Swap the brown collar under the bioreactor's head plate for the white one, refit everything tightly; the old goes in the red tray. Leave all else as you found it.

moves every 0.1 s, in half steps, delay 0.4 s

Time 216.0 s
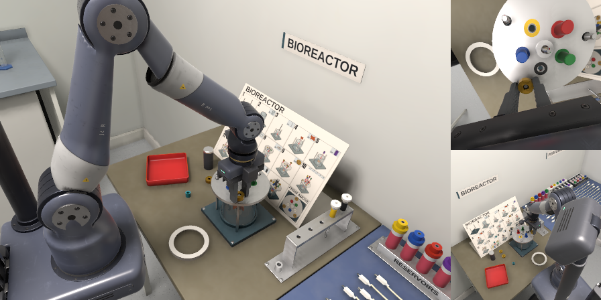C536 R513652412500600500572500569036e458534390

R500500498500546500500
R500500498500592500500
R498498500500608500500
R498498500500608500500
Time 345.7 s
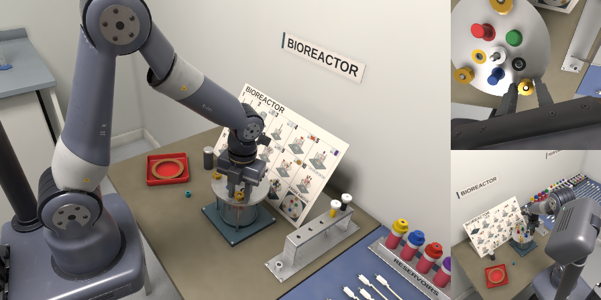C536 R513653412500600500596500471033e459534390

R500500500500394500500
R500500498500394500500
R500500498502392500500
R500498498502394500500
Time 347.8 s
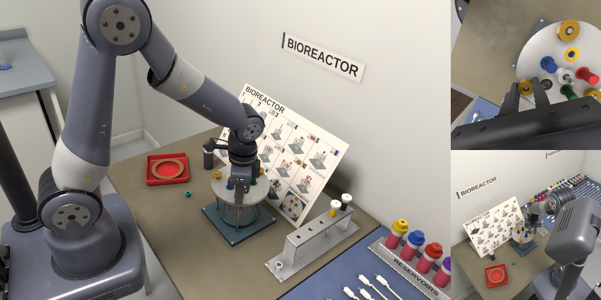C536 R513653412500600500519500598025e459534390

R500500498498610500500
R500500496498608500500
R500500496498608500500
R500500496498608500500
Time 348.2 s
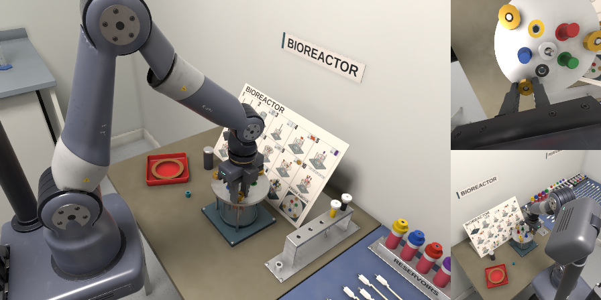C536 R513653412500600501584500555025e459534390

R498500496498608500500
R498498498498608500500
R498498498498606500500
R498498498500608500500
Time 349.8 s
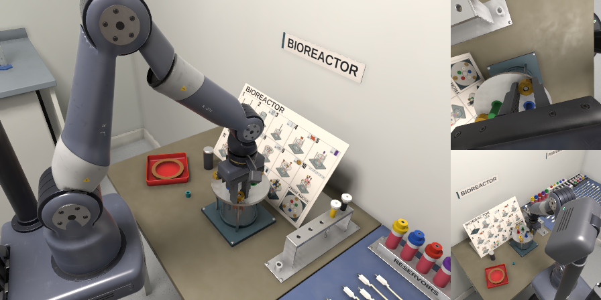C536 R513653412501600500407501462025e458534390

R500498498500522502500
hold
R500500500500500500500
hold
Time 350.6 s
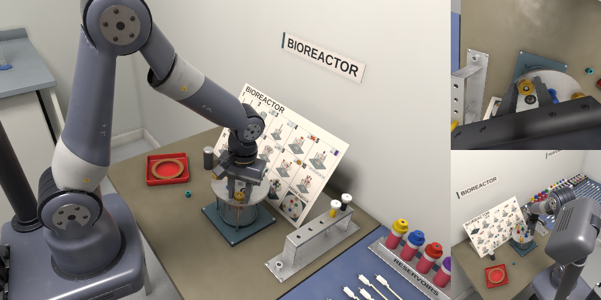C536 R513653412500600500408500539032e459534390

R500500498502394500500
R500500500502394500500
R498500498500392500500
R498498498500392500500
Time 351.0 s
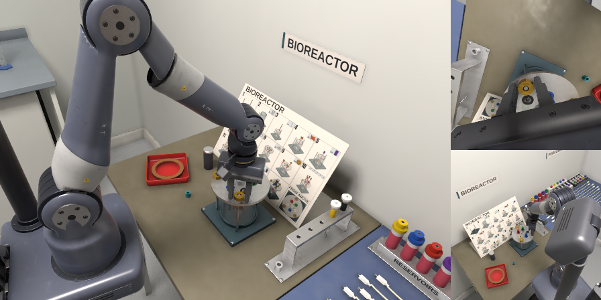C536 R513653412500600500401500517032e459534390

R500498500500394500500
R500500500502392500500
R500500498500394502500
R500500498500392500500
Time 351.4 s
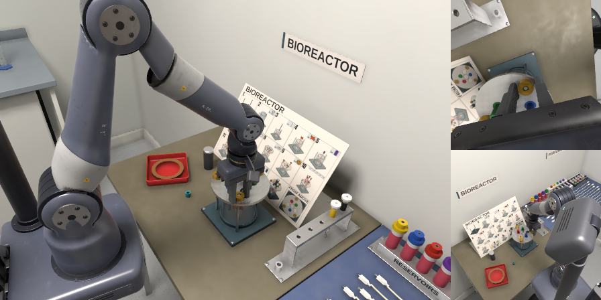C536 R513653412500600500426500433032e458534390

R500500500502392500500
R498498498502392500500
R500498498500394500500
R500500498500392500500
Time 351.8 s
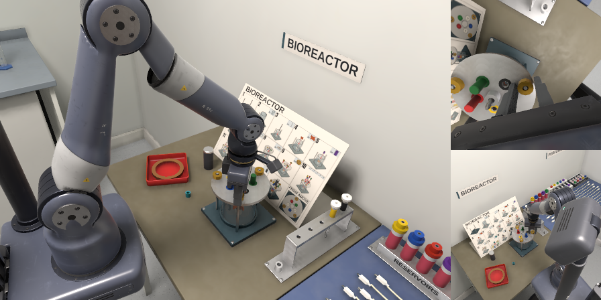C536 R513653412500600500497500400032e459534390

R500500500500390500500
R498498498500392500500
R498498498500394500500
R500500498502394500500
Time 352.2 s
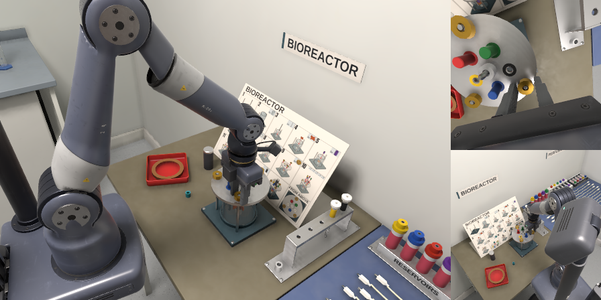C536 R513653412500600500562500422032e459534390

R500500500502392500500
R500500498500392500500
R500498498500392500500
R500498500500392500500
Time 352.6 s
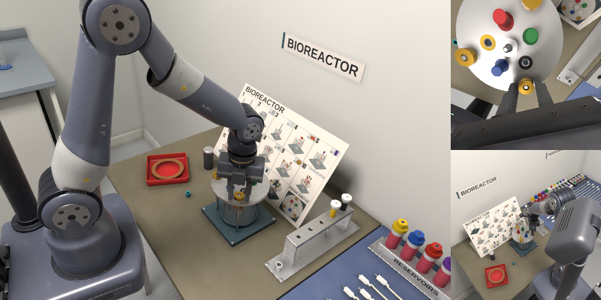C536 R513653412500600500600500491032e458534390

R500500500502392500500
R498500498502392500500
R498500498500392500500
R500498498500400500500
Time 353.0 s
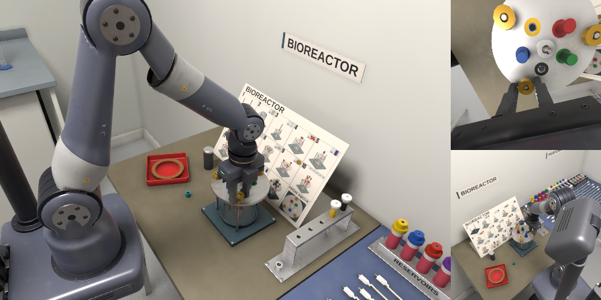C536 R513653412500600500575500566032e459534390

R500498498500438500500
hold
R500500500500496500500
R500500500500500500468
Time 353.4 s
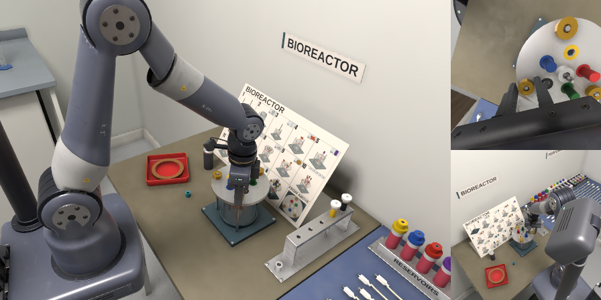C536 R513653412500600500504500600032e459534390

hold
hold
hold
hold
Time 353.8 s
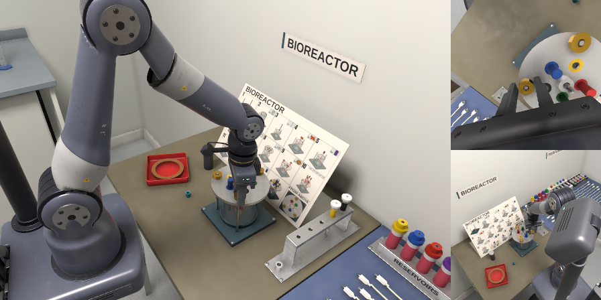C536 R513653412500600500486500599032e459534390

hold
R498498498500544500500
R498498498500590500500
R498498498500606500500
R498498498500606500500
R498498498500606500500
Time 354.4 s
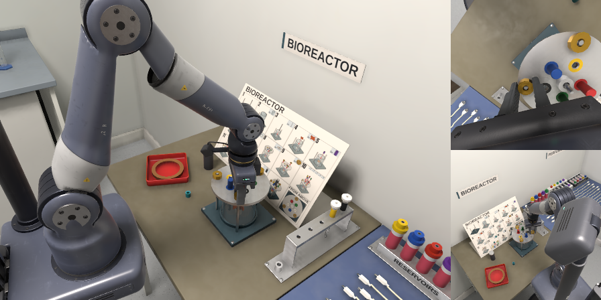C536 R513653412500600500487500599026e459534390

R498498498500608500500
R498498498498608500500
R498498498498608500500
R498498498498608500500
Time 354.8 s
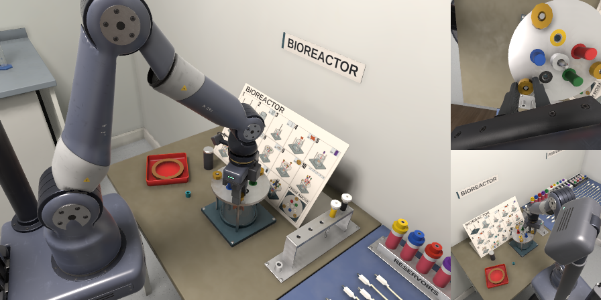C536 R513653412500600500564500577026e459534390

R500498498498606500500
R500498498498608500500
R500498498498606500500
R500498498500608500500
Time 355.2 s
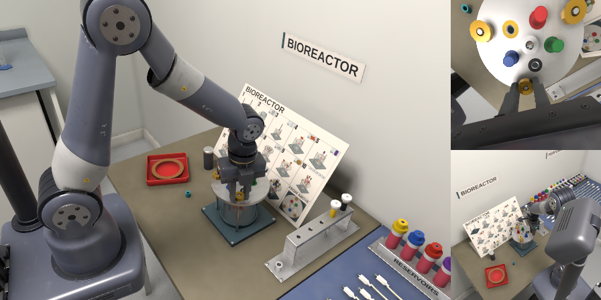C536 R513653412500600500600500507026e459534390

R500498498500608500500
R500498498500606500500
R500498498498608500500
R500498498498608500500
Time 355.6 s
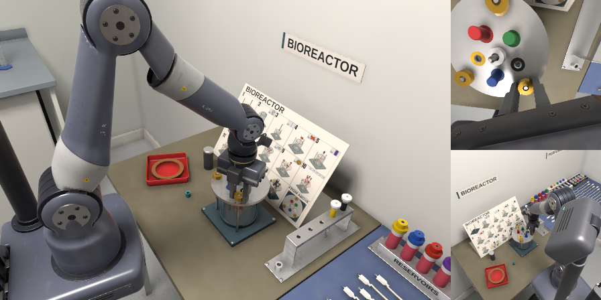C536 R513653412500600500581500441026e459534390

R500498498498608500500
R500498498498608500500
R500498498498606500500
R500498498498608500500
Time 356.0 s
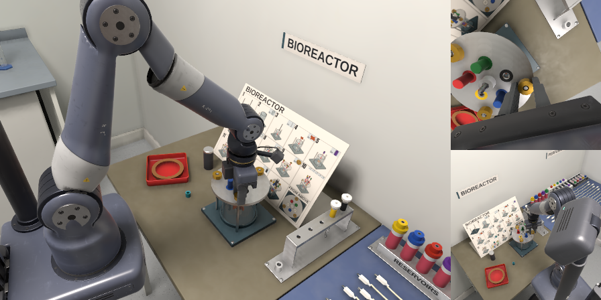C536 R513653412500600500513500401026e459534390

R500498498498608500500
R500498498498608500500
R500498498498606502500
R500498498498608502500
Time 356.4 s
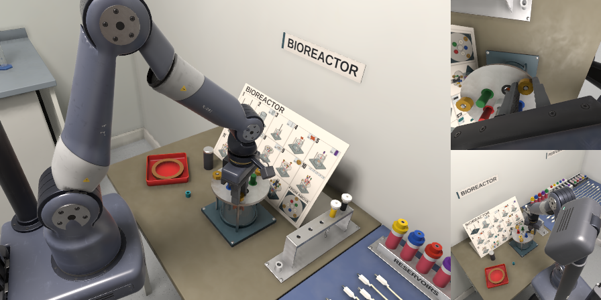C536 R513653412500600501437501422026e459534390

R500498498498600502510
R498496498498562502507
R498498498
R498500498500504500500
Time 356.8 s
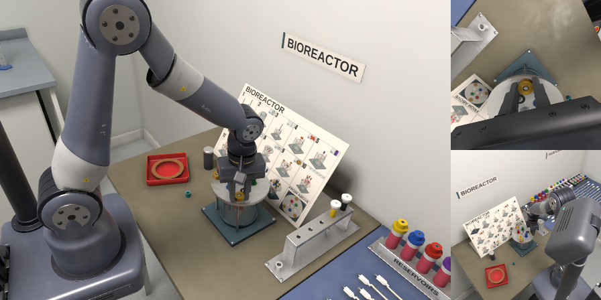C536 R513653412501600501400501491026e459534390

R500500498
hold
hold
hold
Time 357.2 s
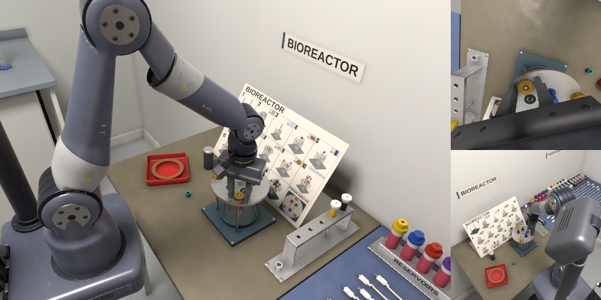C536 R513653412500600500408500539033e459534390

R498500498500456500500
R498500498500410500500
R500498500500392500500
R500498500502392500500
R500500498502394500500
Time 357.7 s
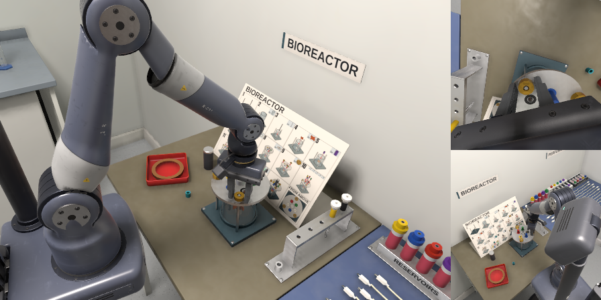C536 R513653412500600500408500539033e459534390

R500500498500394500500
R500498498500392500500
R498498500500392502500
R498500498500394500500
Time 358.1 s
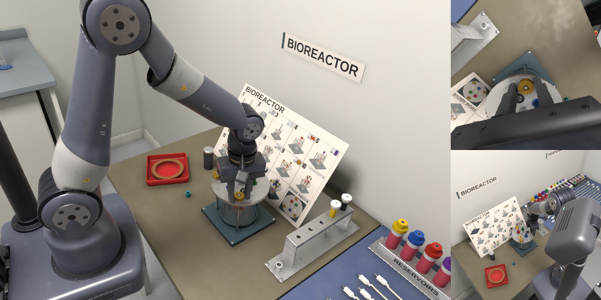C536 R513653412500600500406500467033e458534390

R500500498502392500500
R500498498502392500500
R500498500500392500500
R500500500500392500500
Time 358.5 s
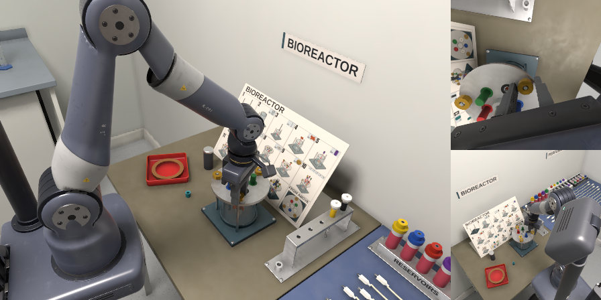C536 R513652412500600500467500406033e459534390

R500500498500392500500
R500500498500394500500
R498500498500392500500
R498500498502394500500
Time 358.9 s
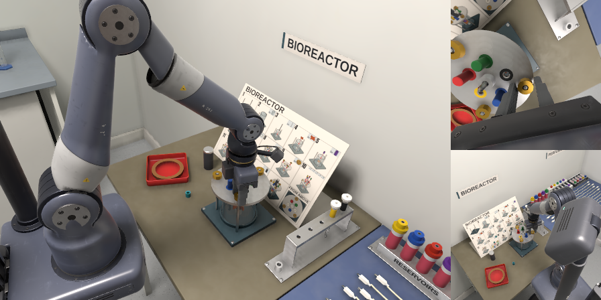C536 R513652412500600500537500407033e458534390

R500498498502392500500
R500498500500392500500
R500498500500392500500
R500500498500394500500
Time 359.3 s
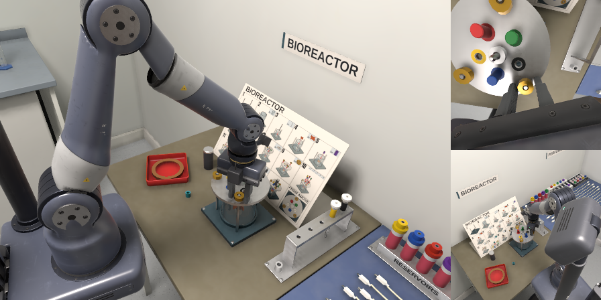C536 R513653412500600500596500472033e459534390

R500500498500394500500
R498500498502392500500
R498498500502392500500
R500498498500394500500
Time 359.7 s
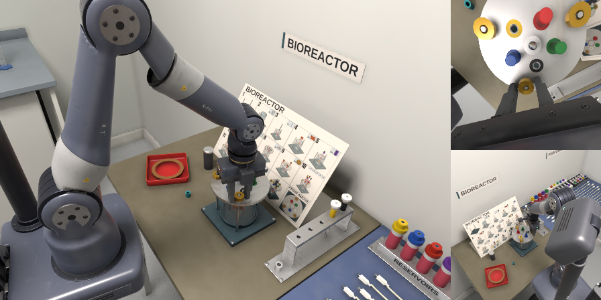C536 R513653412500600500591500541033e459534390

R500500498500400500500
R500500498500436500500
hold
hold
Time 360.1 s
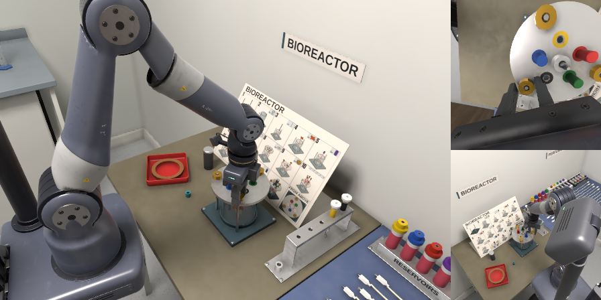C536 R513653412500600500534500594033e458534390

R500500500502500500467
hold
hold
hold
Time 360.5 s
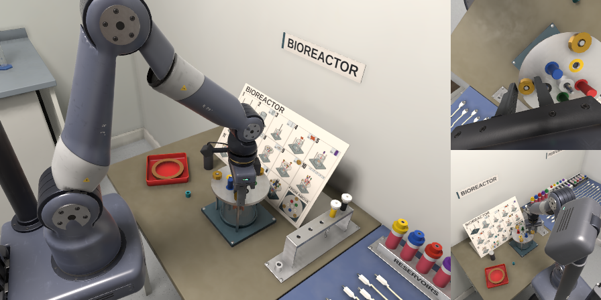C536 R513653412500600500486500599033e459534390

hold
hold
R498498498498546500500
R498498498498590500500
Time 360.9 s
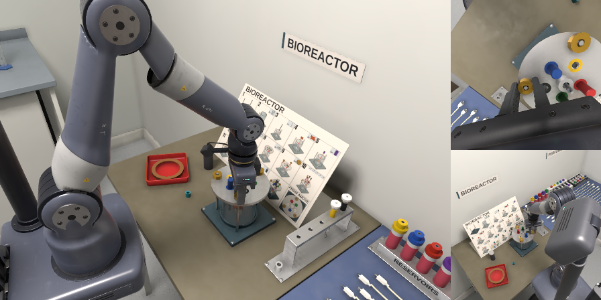C536 R513653412500600500486500599025e459534390

R498498498498604500500
R498498498500606500500
R498498498500606500500
R498498498500608502500
R498498498498608502500
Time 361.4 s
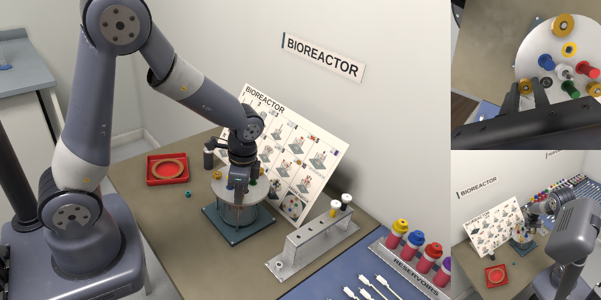C536 R513653412500600500538500592025e458534390

R498498498498608500500
R498498498500606500500
R498498498500608500500
R500498498500606500500
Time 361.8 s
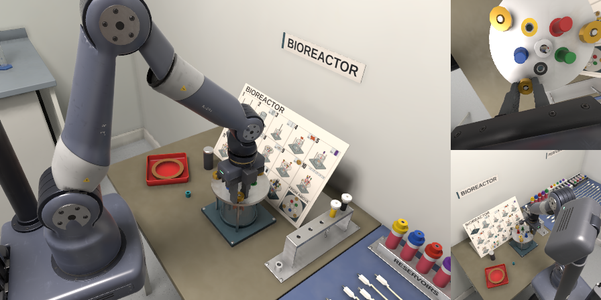C536 R513653412500600500593500536025e459534390

R500498498500606500500
R500498498500608500500
R500498498498608500500
R500498498498608500500
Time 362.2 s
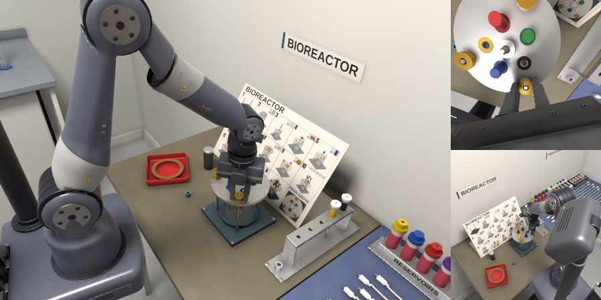C536 R513653412500600500591500459025e459534390

R500498498498608500500
R500498498498608500500
R500498498498608500500
R500498498498606500500
